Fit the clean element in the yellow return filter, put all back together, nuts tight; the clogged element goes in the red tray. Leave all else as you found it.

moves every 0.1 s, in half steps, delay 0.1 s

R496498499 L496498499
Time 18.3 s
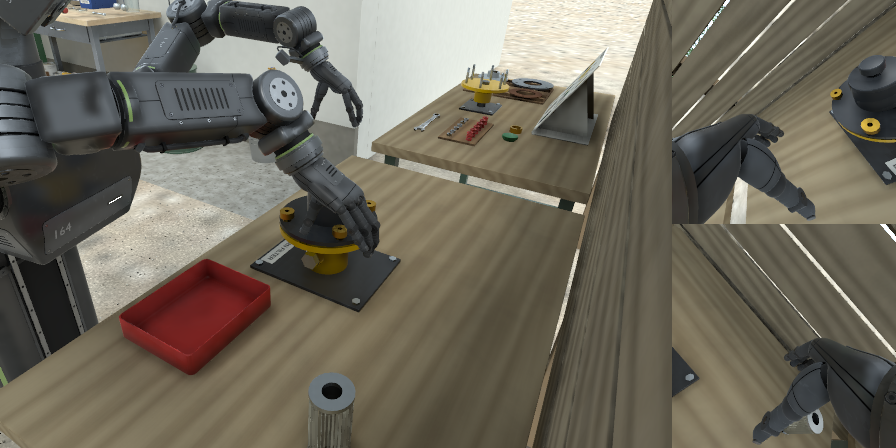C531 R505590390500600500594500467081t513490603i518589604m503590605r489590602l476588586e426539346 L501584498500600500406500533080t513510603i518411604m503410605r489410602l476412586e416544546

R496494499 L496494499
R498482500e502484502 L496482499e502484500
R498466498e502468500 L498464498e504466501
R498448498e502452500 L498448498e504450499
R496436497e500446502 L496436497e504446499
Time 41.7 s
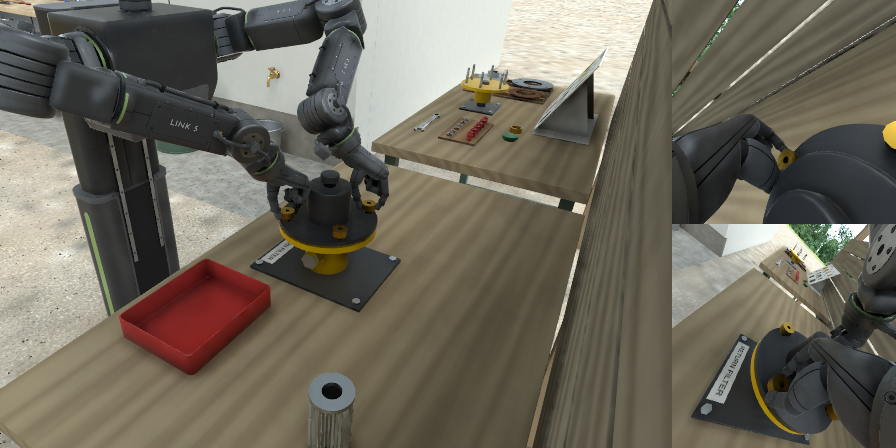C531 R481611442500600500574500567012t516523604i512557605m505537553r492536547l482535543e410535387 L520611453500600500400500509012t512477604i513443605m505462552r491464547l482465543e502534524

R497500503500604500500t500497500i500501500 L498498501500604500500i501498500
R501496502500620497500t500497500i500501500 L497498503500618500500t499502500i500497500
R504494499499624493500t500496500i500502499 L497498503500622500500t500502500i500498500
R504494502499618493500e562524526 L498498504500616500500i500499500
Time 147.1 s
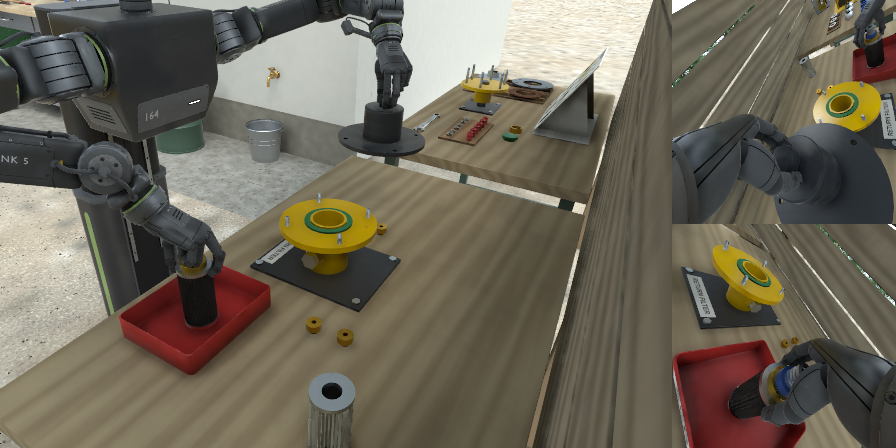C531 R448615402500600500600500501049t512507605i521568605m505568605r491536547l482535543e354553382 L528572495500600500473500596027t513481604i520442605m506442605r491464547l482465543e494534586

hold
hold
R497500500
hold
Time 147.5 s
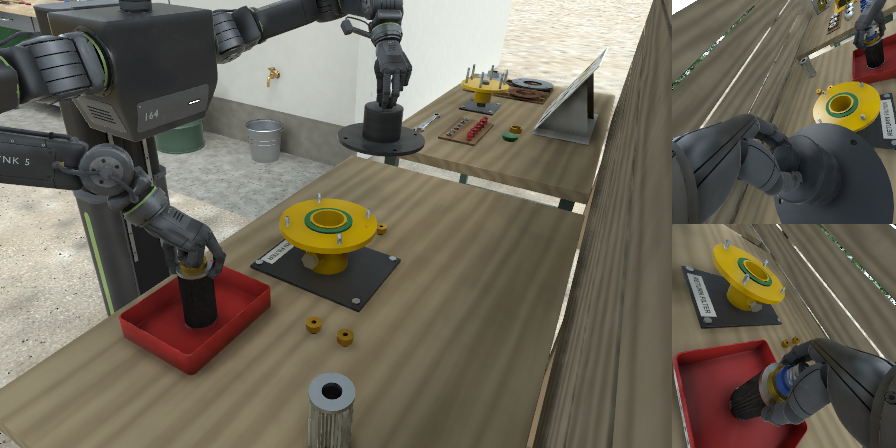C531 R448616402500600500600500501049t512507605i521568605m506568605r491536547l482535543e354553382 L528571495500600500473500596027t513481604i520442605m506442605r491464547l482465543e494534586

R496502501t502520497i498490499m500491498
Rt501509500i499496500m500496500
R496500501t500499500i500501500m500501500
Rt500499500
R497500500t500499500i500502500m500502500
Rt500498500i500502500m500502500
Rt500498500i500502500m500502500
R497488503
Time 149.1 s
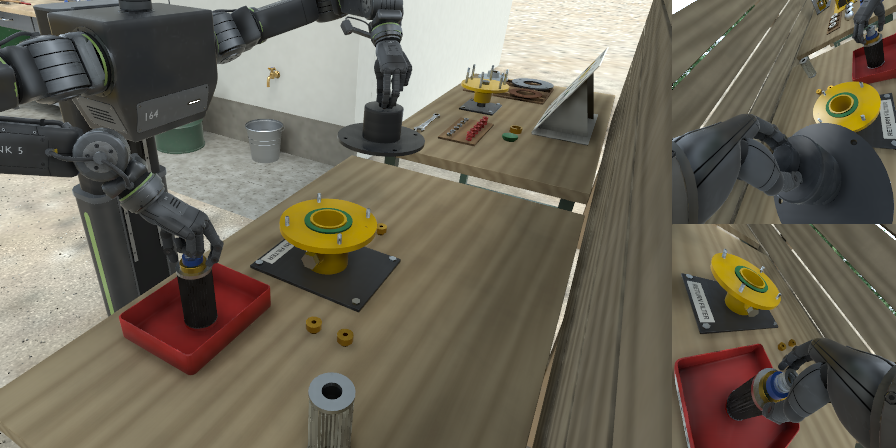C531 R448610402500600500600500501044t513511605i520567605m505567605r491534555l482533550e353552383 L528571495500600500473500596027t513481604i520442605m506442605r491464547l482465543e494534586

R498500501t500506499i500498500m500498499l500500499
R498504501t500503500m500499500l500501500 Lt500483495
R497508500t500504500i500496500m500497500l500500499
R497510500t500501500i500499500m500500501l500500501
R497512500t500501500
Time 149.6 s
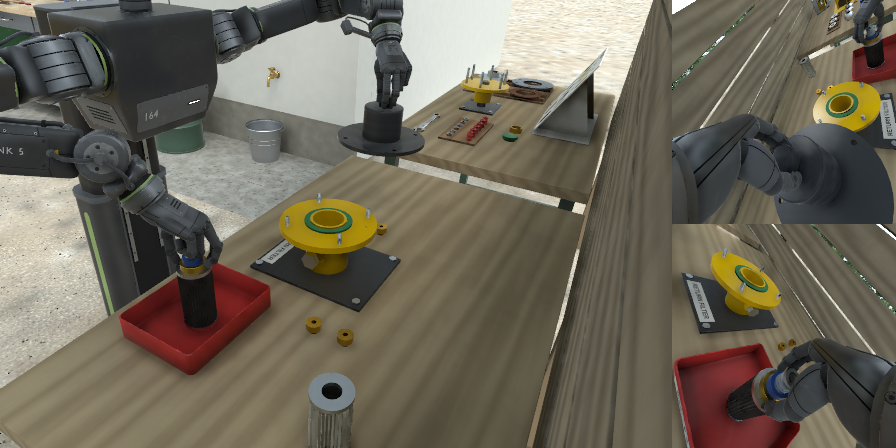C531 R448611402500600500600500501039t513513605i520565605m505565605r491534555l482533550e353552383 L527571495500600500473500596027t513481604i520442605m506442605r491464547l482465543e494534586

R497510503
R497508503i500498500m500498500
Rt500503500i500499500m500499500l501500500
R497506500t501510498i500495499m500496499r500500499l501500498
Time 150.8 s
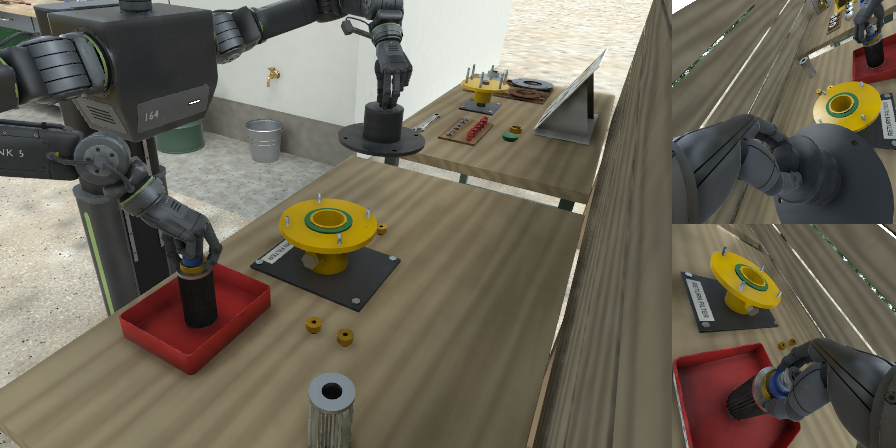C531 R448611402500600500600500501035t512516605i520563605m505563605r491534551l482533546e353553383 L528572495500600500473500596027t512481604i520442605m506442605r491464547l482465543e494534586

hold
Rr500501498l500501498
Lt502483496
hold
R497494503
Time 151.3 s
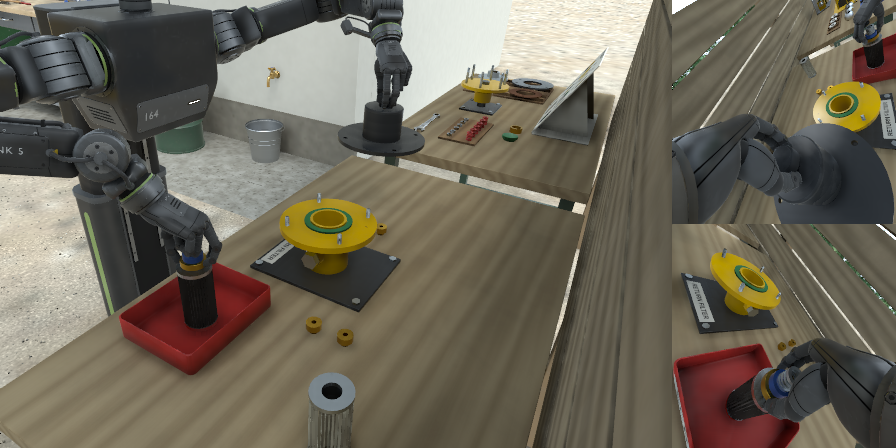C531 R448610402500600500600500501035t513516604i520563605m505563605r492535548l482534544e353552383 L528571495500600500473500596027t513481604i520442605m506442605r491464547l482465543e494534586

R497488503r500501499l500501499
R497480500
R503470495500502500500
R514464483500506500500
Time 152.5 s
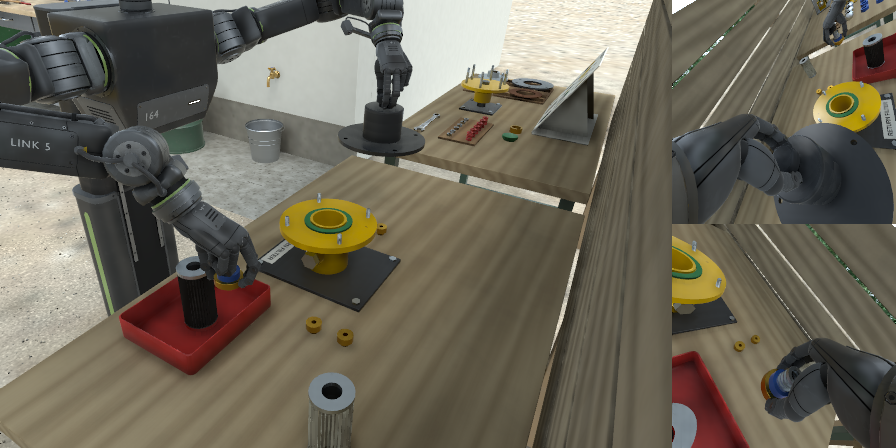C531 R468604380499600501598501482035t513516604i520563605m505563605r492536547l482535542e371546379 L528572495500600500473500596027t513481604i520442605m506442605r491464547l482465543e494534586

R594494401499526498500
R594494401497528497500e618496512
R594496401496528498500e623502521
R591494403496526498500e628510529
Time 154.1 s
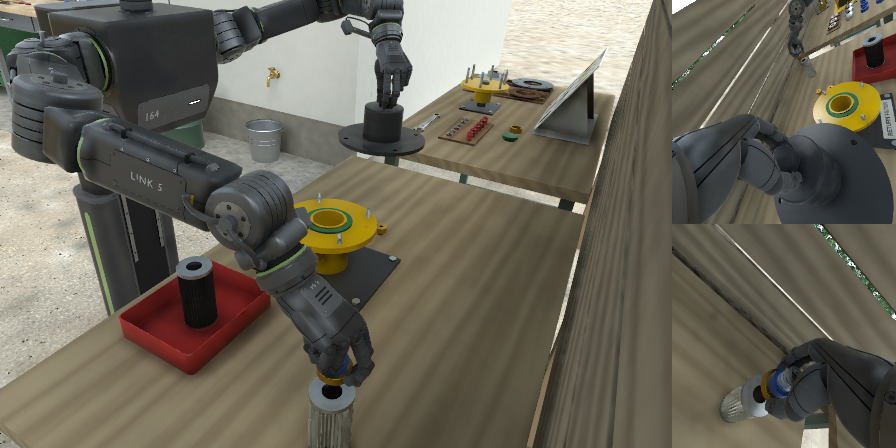C531 R504604343500600500587500450035t513516604i520563605m505563605r492536547l482535542e417550388 L528571495500600500473500596027t513481604i520442605m506442605r491464547l482465543e494534586

R495516504
R495522504
R495524504
R495524504
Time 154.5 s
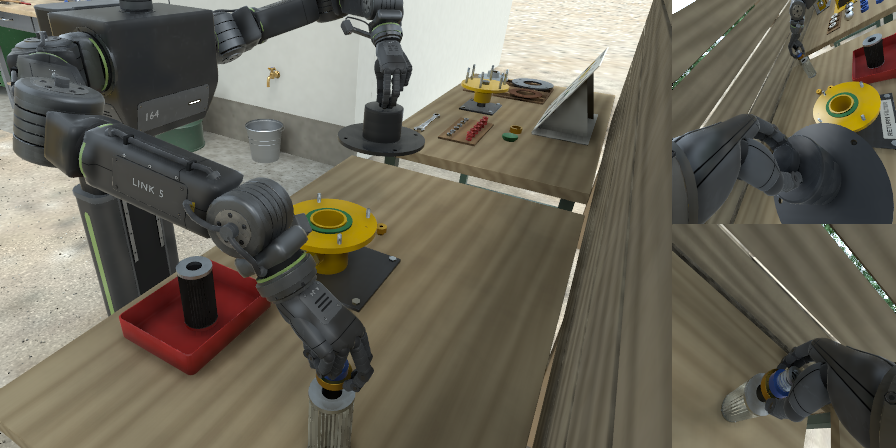C531 R504607344500600500587500450035t513516604i520563605m505563605r492536547l482535542e417552388 L528571495500600500473500596027t513481604i520442605m506442605r491464547l482465543e494534586

R495522504
R495520504
R495516504
R495512504
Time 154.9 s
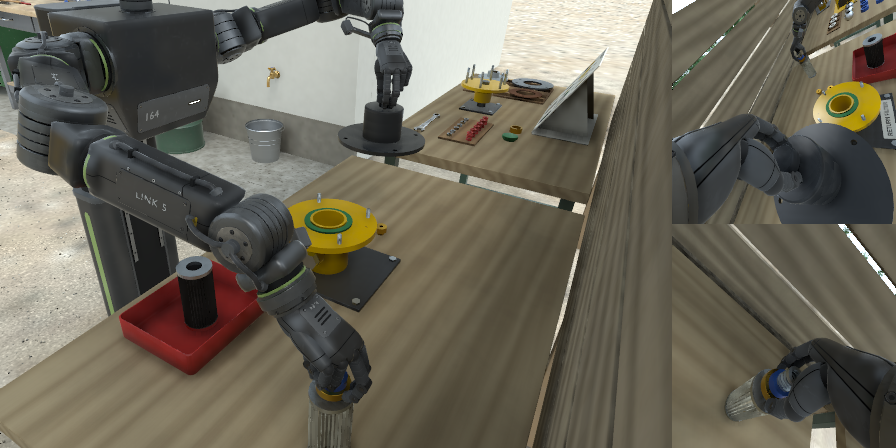C531 R504611344500600500587500450035t513516604i520563605m505563605r492536547l482535542e417554388 L528571495500600500473500596027t513481604i520442605m506442605r491464547l482465543e494534586

hold
hold
hold
R496500501
hold
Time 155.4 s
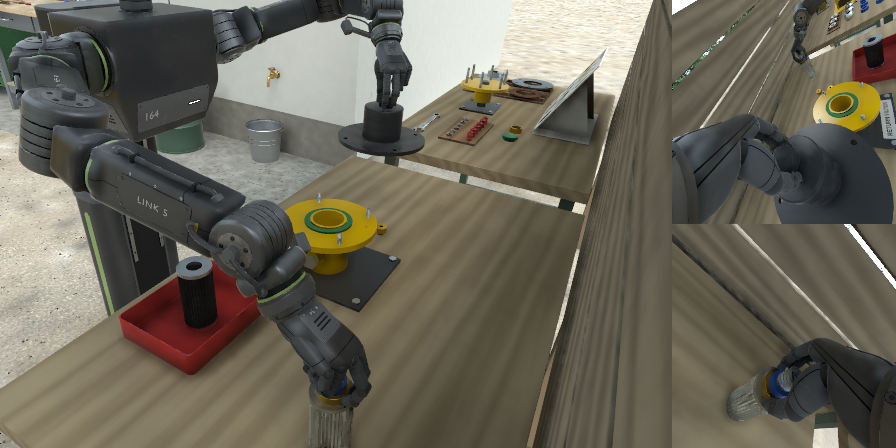C531 R504613344500600500587500450034t513516604i520563605m505563605r492536547l482535542e417555388 L528571495500600500473500596027t513481604i520442605m506442605r491464547l482465543e494534586

hold
hold
Rt500510499i500495500m500495499
Rt500499500i500499500m500499500
Ri500501500m500501500
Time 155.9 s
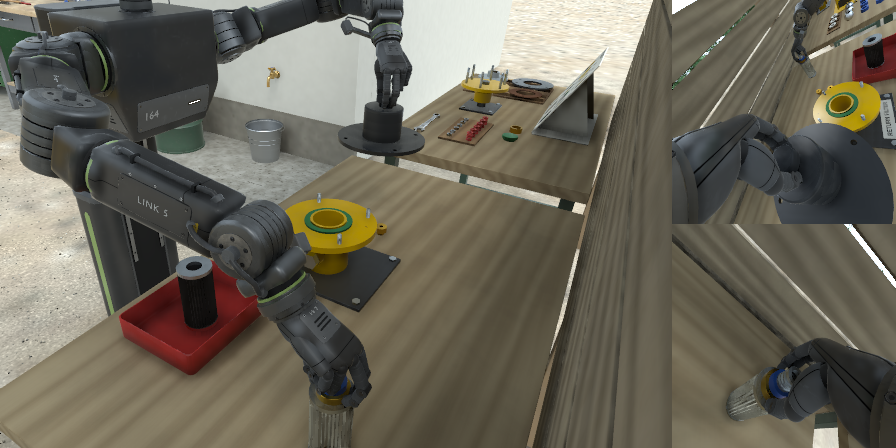C531 R504613344500600500587500450035t513515604i520563605m505563605r492536547l482535542e418555388 L528571495500600500473500596027t513481604i520442605m506442605r491464547l482465543e494534586

Rt500499500i500502500m500502500
Rt500499500i500503500m500503500
Rt500498500i500504500m500503500 Lt500482495
Rt500492500i500510500m500510500r500500502l500499503
Rt500488500i500513500m500518500r500499503
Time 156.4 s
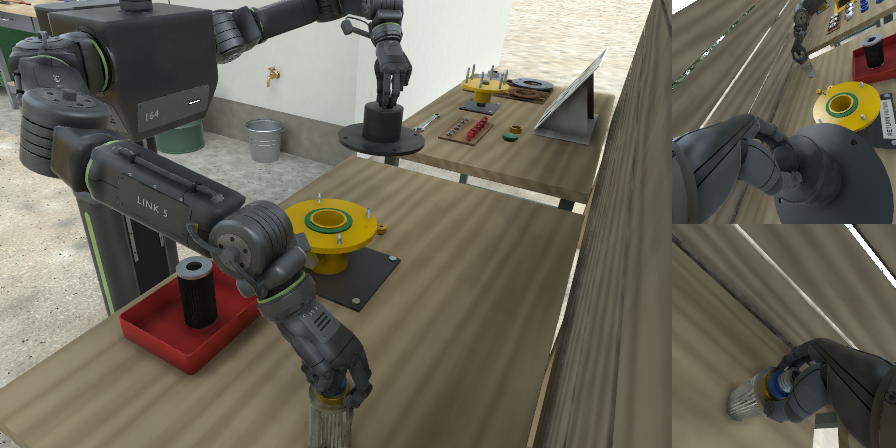C531 R504613344500600500587500450041t512512604i520567605m505565605r492536547l482535543e418555388 L528571495500600500473500596027t513481604i520442605m506442605r491464547l482465543e494534586

Rt500489500m500519500r500498504l501499505
Rm500509500r500499504l501499503
R495504504m500499500r500500503l500500501
R495510504t500503500i499497500r500500504l500499503
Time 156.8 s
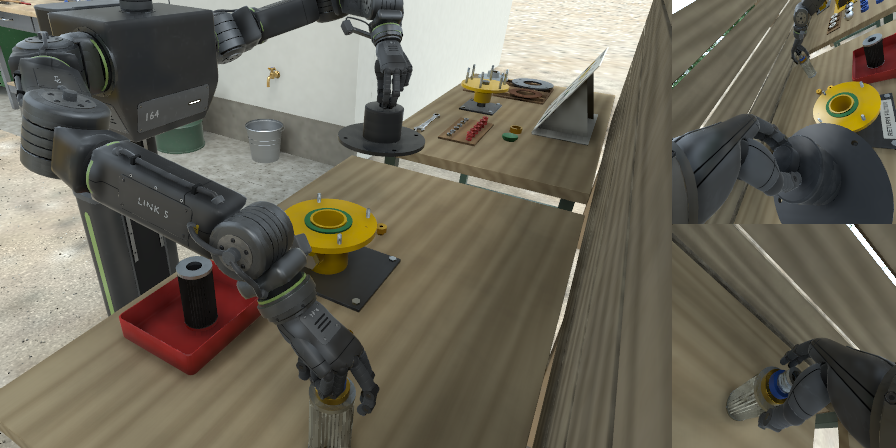C531 R504613344500600500587500450068t512500605i520579605m505583605r492534552l482533547e418555388 L528572495500600500473500596027t512481604i520442605m506442605r491464547l482465543e494534586

R497518503t500509500i499492500m500491500
R497518503t500512500i500488500m500488500
R496512501t500510500m500488500
Rt501503500i500501500m499500500
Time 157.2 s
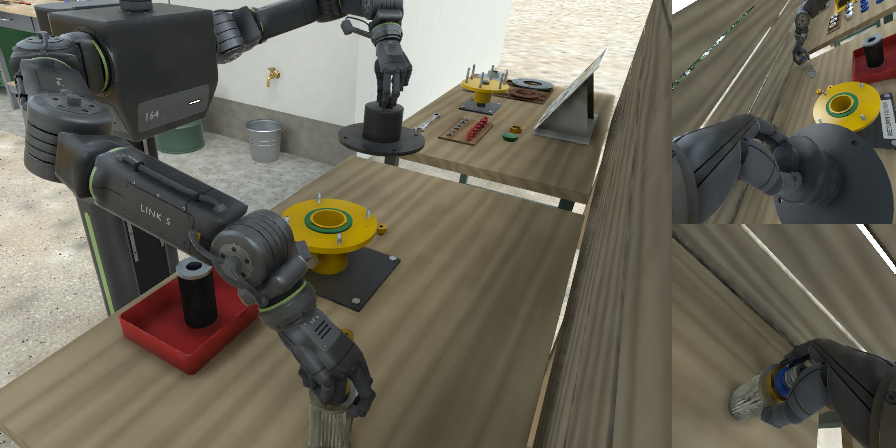C531 R504616344500600500587500450052t512507605i520570605m505571605r492534555l482532550e418557389 L528571495500600500473500596027t512481604i520442605m506442605r491464547l482465543e494534586

Rt501512500i499497500m500500499r500500498l501501498
Rt502521498i499492500m500495499
Rt502521497i499490499m500493499r500500497 Lt502482495
Rt502523496i499486499m500489499l500500498
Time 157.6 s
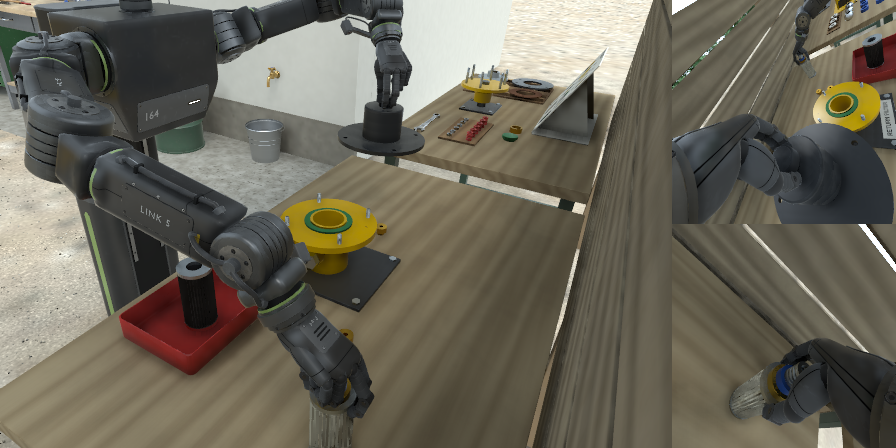C531 R504616344500600500587500450049t512510605i520571606m505571605r492534554l483533548e418557389 L527571495500600500473500596027t512481604i520442605m506442605r491464547l482465543e494534586

R497500503i499485498m500488498r500500498
Rm500489498r500500498l500500498
Rr500500498l500500498
Rr500500498
hold
Rr500500498l500501498
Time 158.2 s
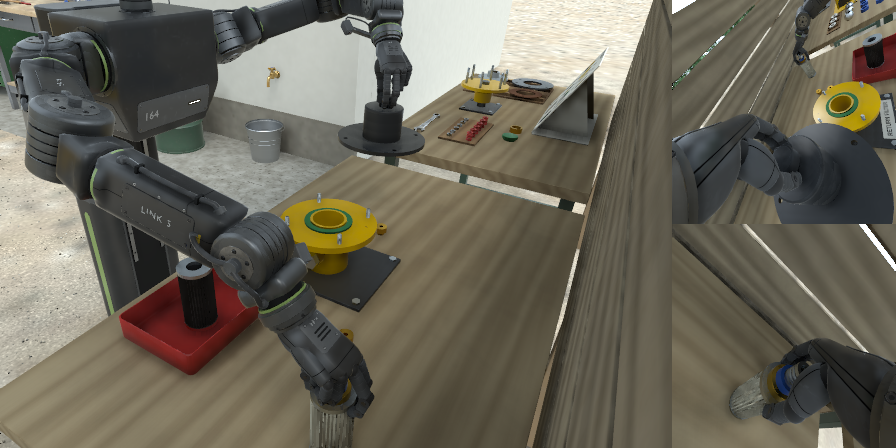C531 R504617344500600500587500450048t512510605i520570605m505570605r492534550l482533545e418557389 L528571495500600500473500596027t513481604i520442605m506442605r491464547l482465543e494534586

R496496501
R496488501
R495468507r500501499l500501499
R495440512e492462494 Le502498496
R494408524
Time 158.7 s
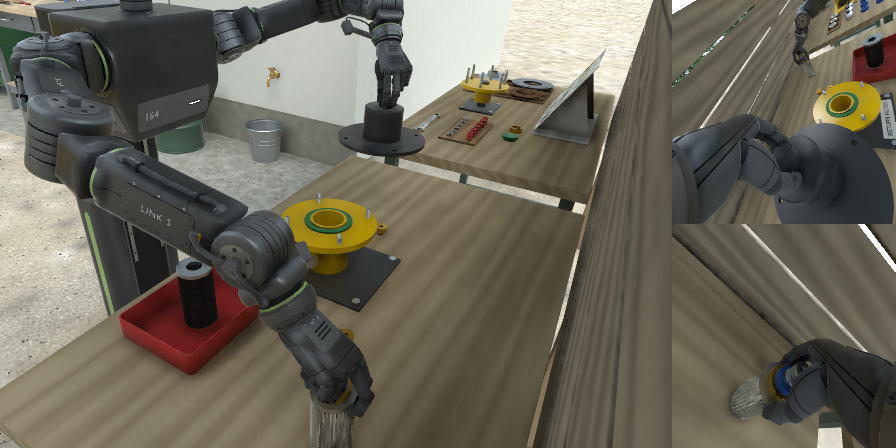C531 R505615344500600500587500450048t512509605i521570605m505570605r492534548l482534543e418557389 L528572495500600500473500596027t513481604i520442605m506442605r491464547l482465543e494534586

R493382535
R494370545t503523496r499501499
R493370553500498500500
R495386568500494500500e479438500
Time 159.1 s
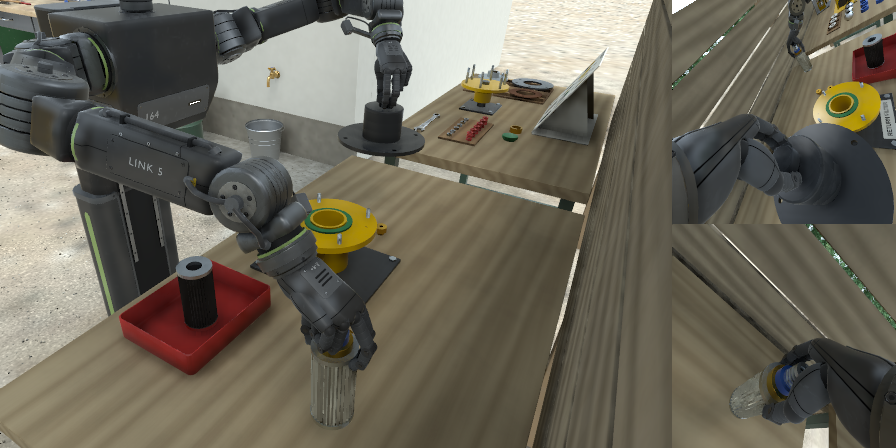C531 R504599349500600500587500450048t512509605i521570605m505570605r492535548l482535543e413546386 L527571495500600500473500596027t513481604i520442605m506442605r491464547l482465543e494534587

R493412587500490500500e479444500
R493444609501486502500e474456501
R491470627503482500500e477470498
R491486640503478500500e484478500
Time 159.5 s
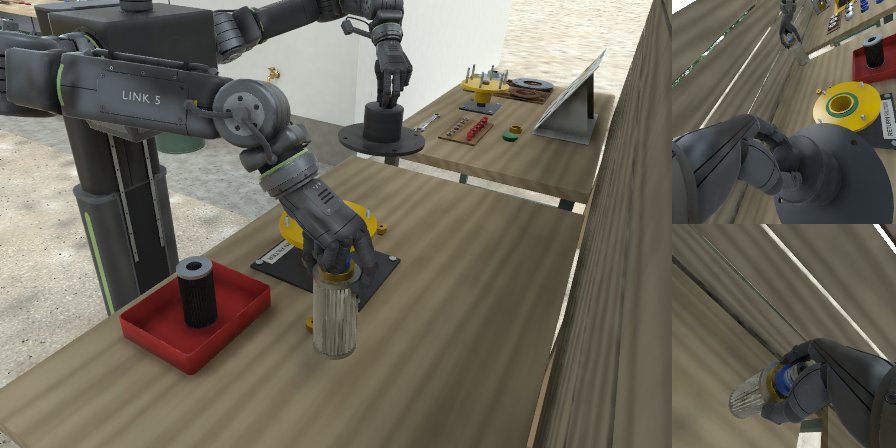C531 R504583362500600499589499454048t513509605i520570605m505570605r491535547l482535543e408536386 L528571495500600500473500596027t513481604i520442605m506442605r491464547l482465543e494533586

R491494645502476499500e491480502
R492496647500476500500e502482506
R492498647501476502500t501524496r500501500e511484509
R492498647501476502500e519484513
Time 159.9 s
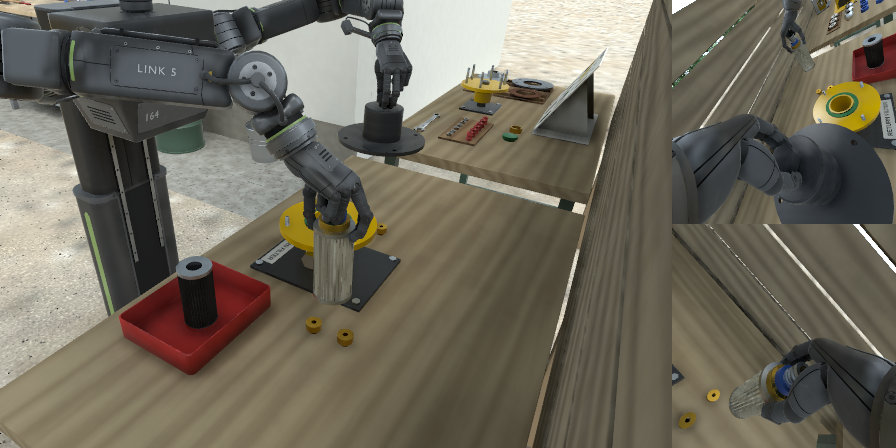C531 R503582386501600499594499466048t513509605i521570605m505570605r491535547l482535543e405532386 L528571495500600500473500596027t513481604i520442605m506442605r491464547l482465543e494533586

R492498647503476500500e524482516
R492496647502476499500e533482519
R492496647502476499500e539484524
R491498645503476500500e545484527
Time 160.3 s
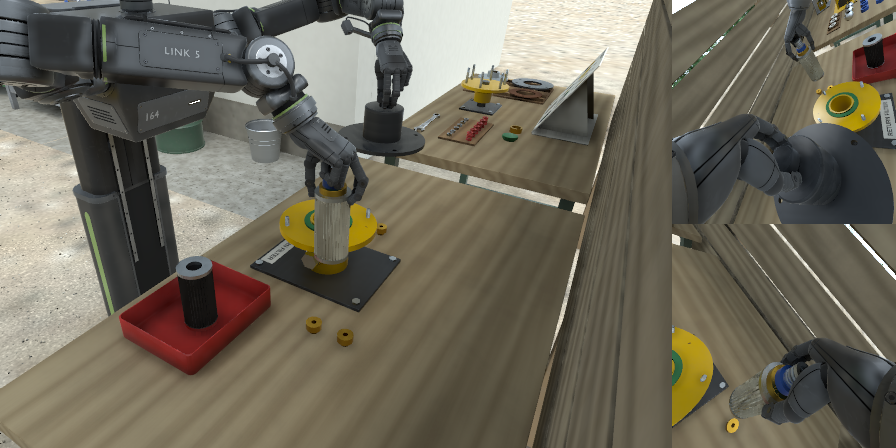C531 R502582407500600500597500478048t513509605i520570605m505570605r491536547l482535543e408528388 L528571495500600500473500596027t513481604i520442605m506442605r491464547l482465543e494533586

R491498645501476502500e550484534
R490500635501476502500e551486535
R491502618500480500500e548488535
R492504589502484499500
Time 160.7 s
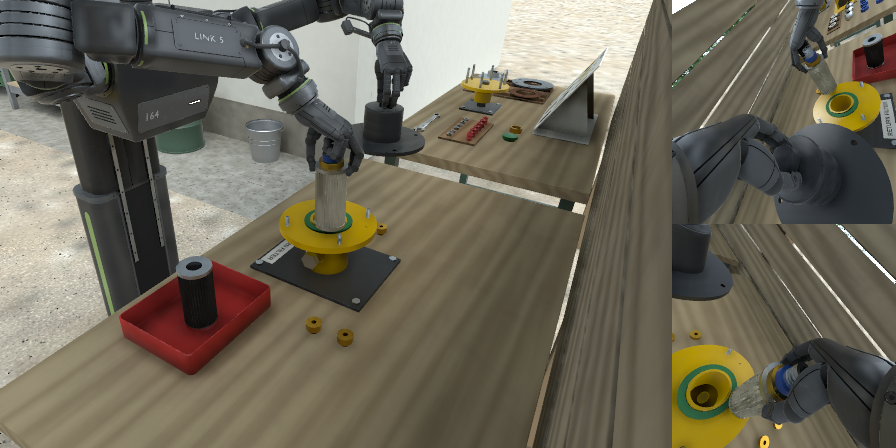C531 R501582435500600500600500493048t513509605i521570605m505570605r491536547l482535543e416525393 L528572495500600500473500596027t513481604i520442605m506442605r491464547l482465543e494534586

R493508556
R494506526
R495502510
hold
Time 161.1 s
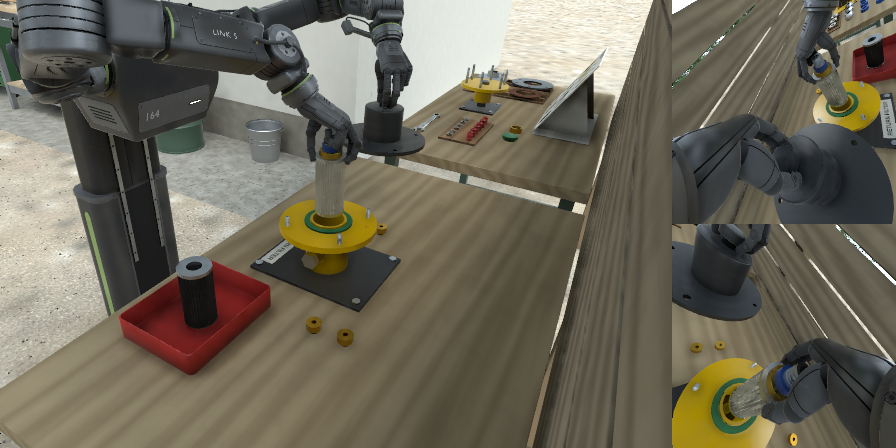C531 R501584447500600500600500500048t513509605i521570605m505570605r491536547l482535543e421525397 L528572495500600500473500596027t513481604i520442605m506442605r491464547l482465543e494533586

hold
hold
R496502501
R497508500
R497516500t500524496i498487499m500491499
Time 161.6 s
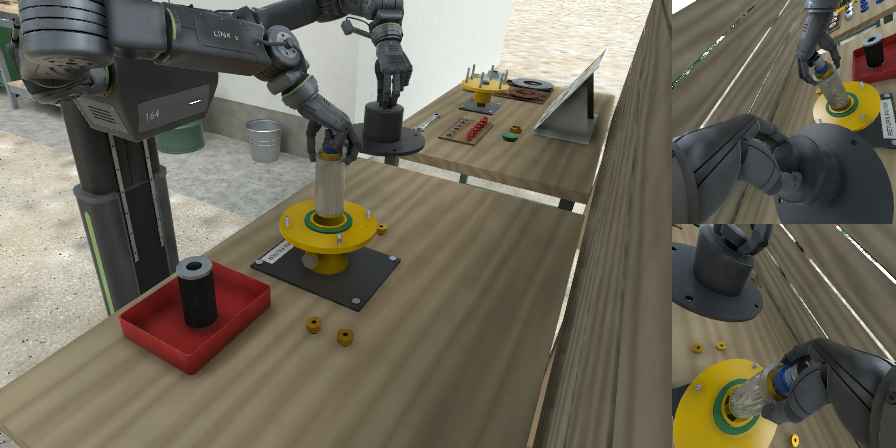C531 R501584447500600500600500500048t513509605i520570605m505570605r491536547l482535543e421525397 L528572495500600500473500596027t513481604i520442605m506442605r491464547l482465543e494533586

R497522500
R497526500
R494528500
R494538500
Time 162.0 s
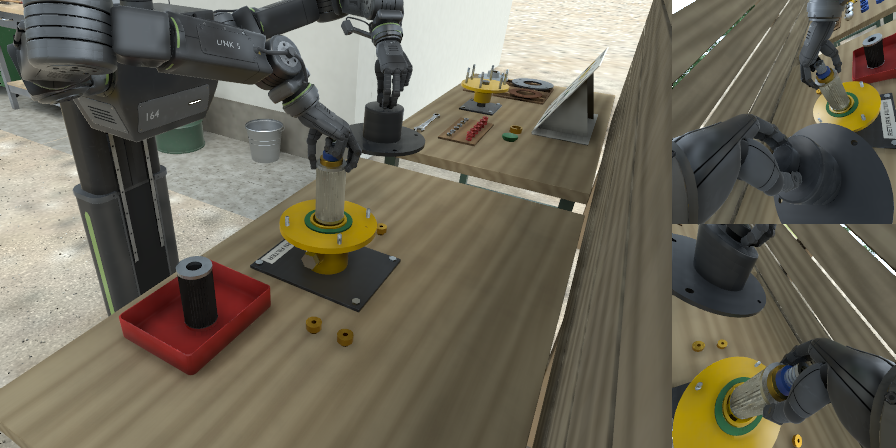C531 R501588447500600500600500500048t511510605i520570606m505570605r491536547l482535543e422527397 L528572495500600500473500596027t513481604i520442605m506442605r491464547l482465543e494533586

R494546500t503523495i498486498
R496556501e517530501
R497562500e517532501
R494562500e518536503
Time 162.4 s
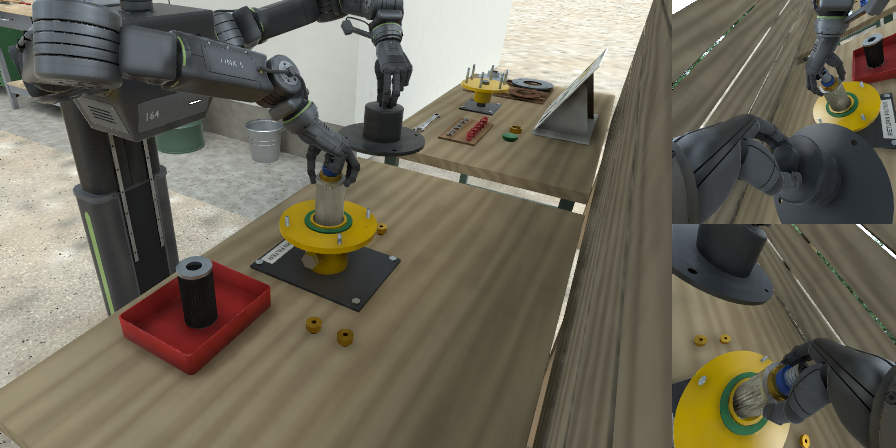C531 R501597447500600500600500500048t512510605i520570605m505570605r491536547l482535543e424531396 L528571495500600500473500596027t513481604i520442605m506442605r491464547l482465543e494533586

R494558500e513534500
R494548500
R494538500
R496528498
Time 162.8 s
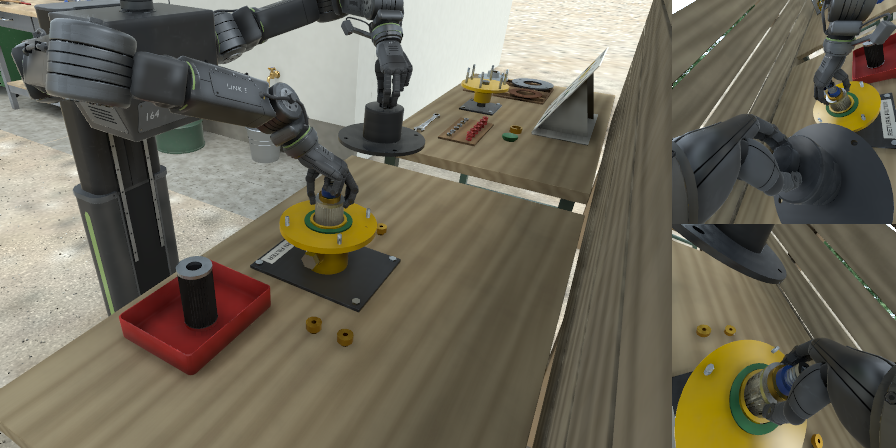C531 R501607447500600500600500500048t512510604i519570605m505570605r491536547l482535543e426537397 L528572495500600500473500596027t513481604i520442605m506442605r491464547l482465543e494533586

R496520501
R496510501
hold
R496502498
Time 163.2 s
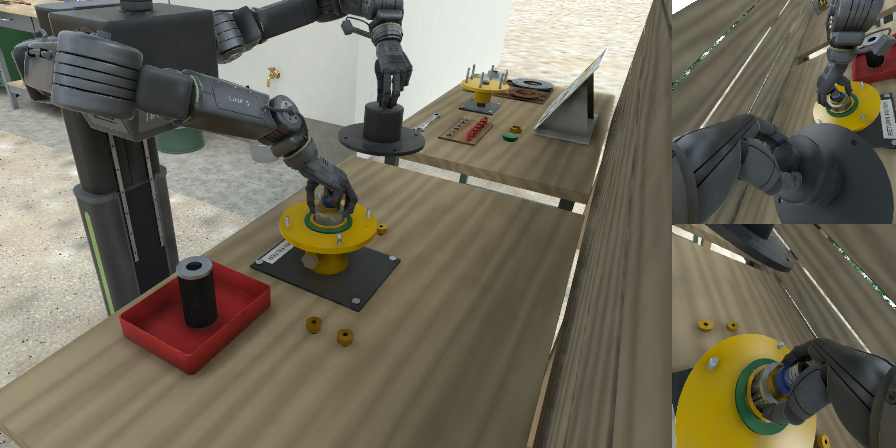C531 R501612447500600500600500500048t512509604i519570605m505570605r491536547l482535543e427540396 L528571495500600500473500596027t513481604i520442605m506442605r491464547l482465543e494533586

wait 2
Rt500512499i500493500m500495499
Rt500501500i500501500m500500501 Lt503482495
Rt500499500m500501500
Rt500499500i500502500m500502500
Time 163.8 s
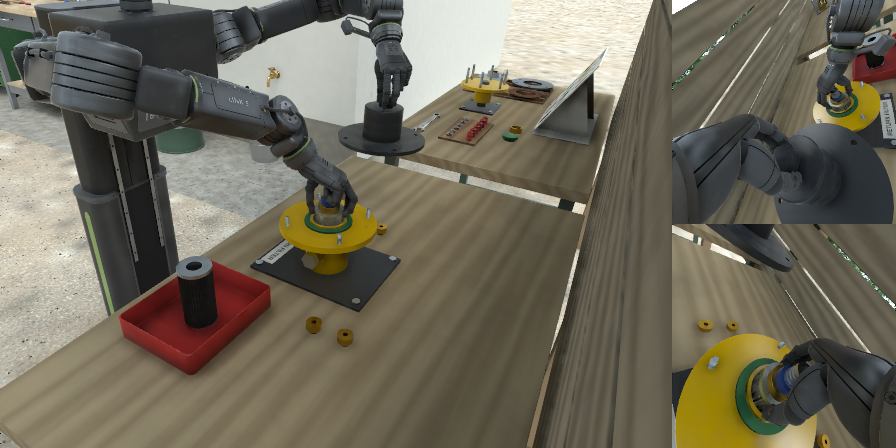C531 R501612447500600500600500500051t513508604i520571605m505571606r491536547l482535543e427540396 L528572495500600500473500596027t513481604i520442605m506442605r491464547l482465543e494533586

Rt500499500i500502500m500502500
Rt500498500i500503500m500503500
R496486501t500494500i500505500m500505500r500498502l500499502 Lt500482495
R496472501t500496500i500502500m500503500r500498503l501498503
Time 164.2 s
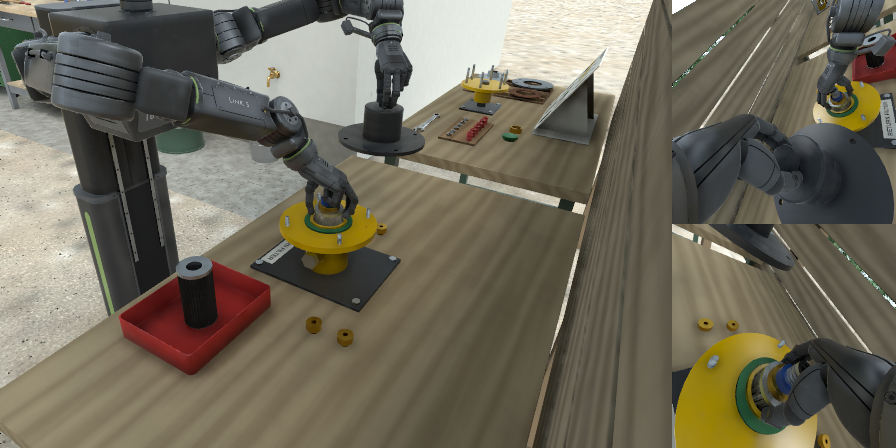C531 R501612447500600500600500500056t512506604i520574605m505573605r491536547l482535543e427540396 L528572495500600500473500596027t514481604i520442605m506442605r491464547l482465543e494533586

R496448498r500499505l500499503
R495428497e484456500 L492494494
R487420485r500500502l500500501e471448494 L482494479
R477420467t500501500r500500502l500500501 L472492458
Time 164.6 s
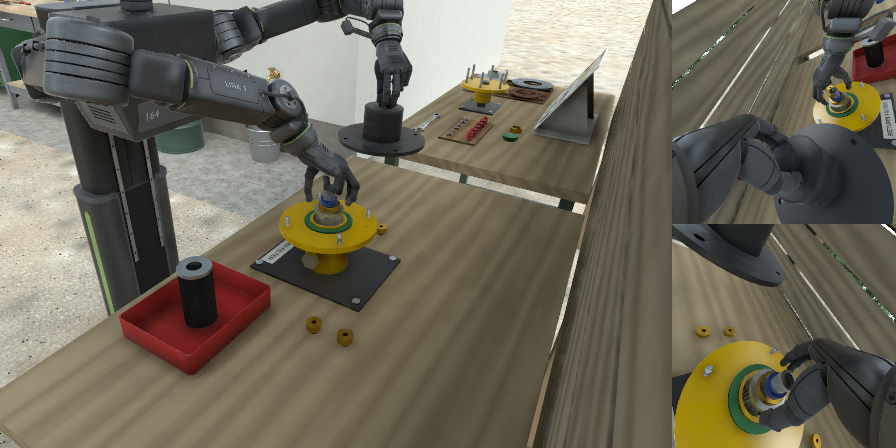C531 R501603447500600500600500500061t512502604i520576605m505576605r491534552l481534546e426536396 L527572495500600500473500596026t513481604i520442605m506442605r491464547l482465543e494533586

R462436440 L458492433
R449450417r500500502l500500501 L446492412e522466434
R439462399r500500502l501500501 L439494399e523460419
R434468390l501500501 L436492395e519456412
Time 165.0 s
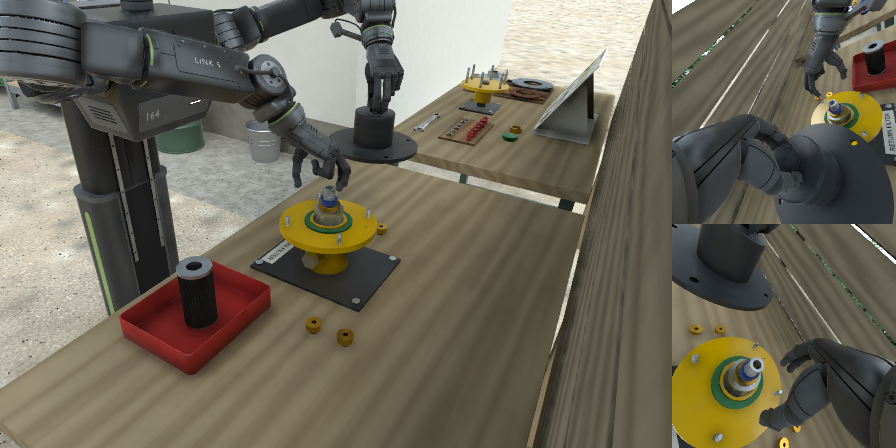C531 R495593437501600500600499500060t512503604i520576605m505576605r491534554l481533547e415530391 L521571483500600500473500596026t513481604i520442605m506442605r491464547l482465543e497530579

R432472390l500500501 L436492395500500497500
R432474390l500500501 L434492396
R434474396l500500501 L434492396
R439476402e408518482 L437496399e502468392
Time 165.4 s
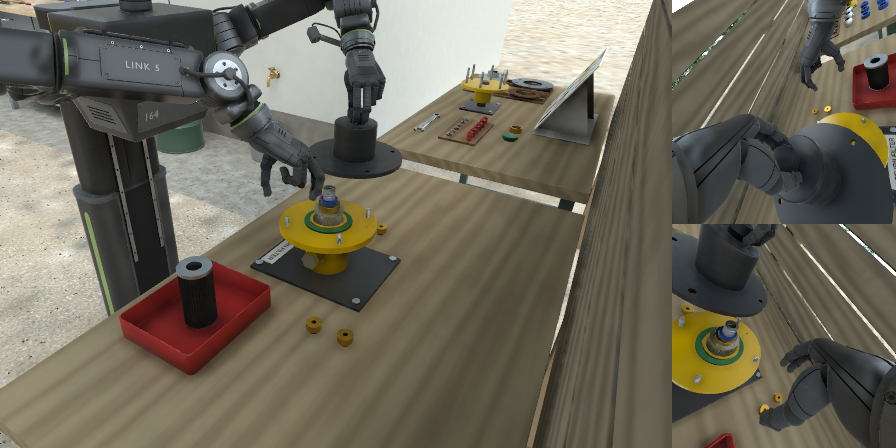C531 R484588417501600501600499500060t512503604i520576605m505576605r491534555l482533549e396531383 L511571465501600501473499596026t513481604i520442605m506442605r491464547l482465543e500523564

R452480423l500500501 L443506409e497476402
R467486446 L454516426e496486416
R481492472 L470534452
L485550476
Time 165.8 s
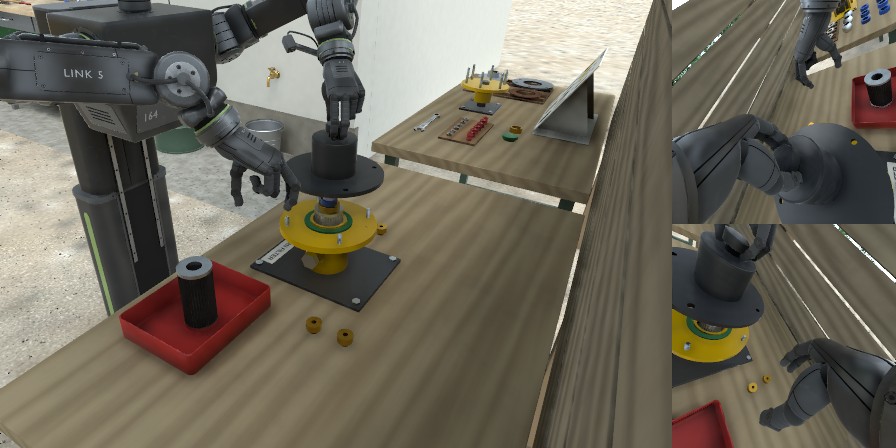C531 R476585404501600501600499500060t512503604i520576605m505576605r491534555l482533549e382534381 L501573449501600501473499596026t513481604i520442605m506442605r491464547l482465543e500518547

L493560495
L497558503
L498550504
L497540503e505514488
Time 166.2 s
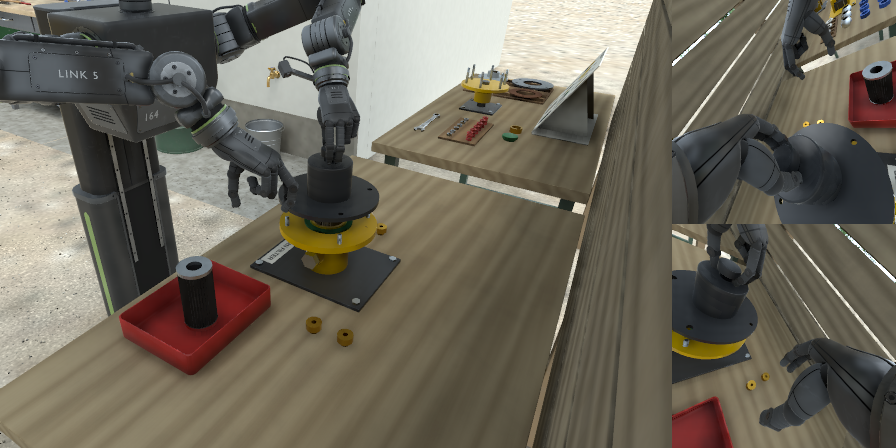C531 R476585403500600500600500500060t512503604i520576605m505576605r491534555l482533550e380534380 L501584447501600501473499596026t513481604i520442605m506442605r491464547l482465543e501521542

L497526503
L497516503
hold
L498500504
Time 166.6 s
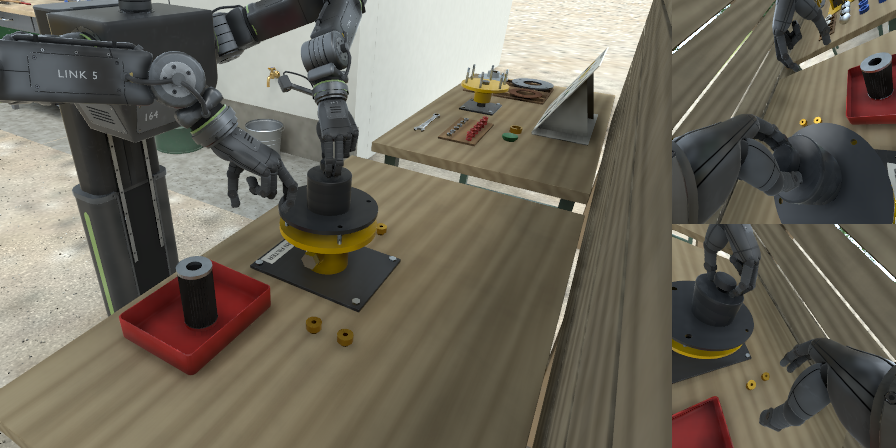C531 R476585403500600501600500500060t512503604i520576605m505576605r491534555l482533550e380534380 L500589447501600501473500596026t513481604i520442605m506442605r491464547l482465543e502523541

hold
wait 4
R500498506 L500494506
R499498508 L501494507
hold
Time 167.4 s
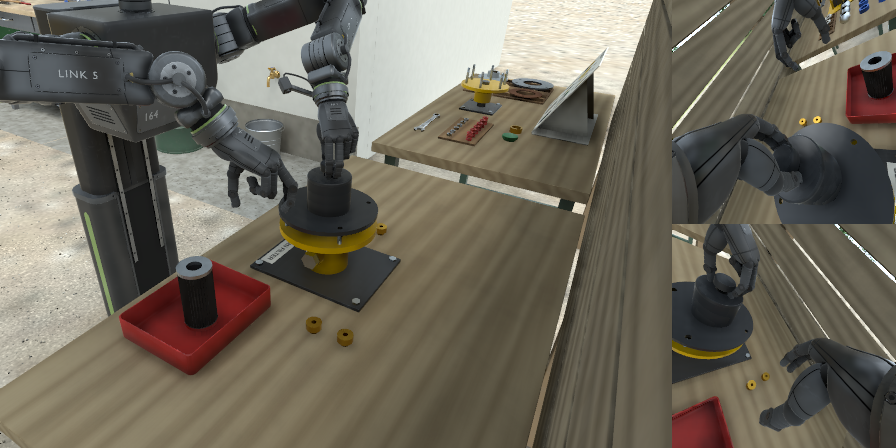C531 R476585403500600501600500500060t512503604i520576605m505576605r491534555l482533550e380534380 L500590447501600501473500596026t513481604i520442605m506442605r491464547l482465543e502524541

Lt500483495
hold
hold
L497494503
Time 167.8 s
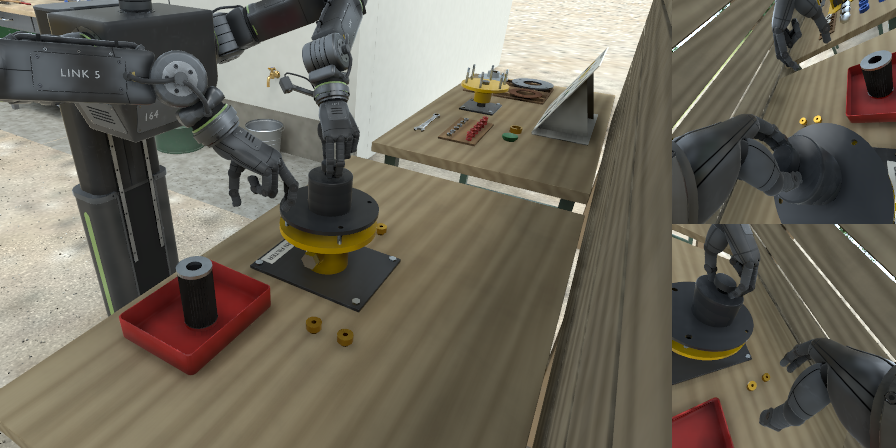C531 R476585404500600500600500500060t512503604i520576605m505576605r491534555l482533550e381534380 L501590447501600501473500596027t513481604i520442605m506442605r491464547l482465543e502524542

L497496503
L497500503
L496504501
L496506501
L497506503
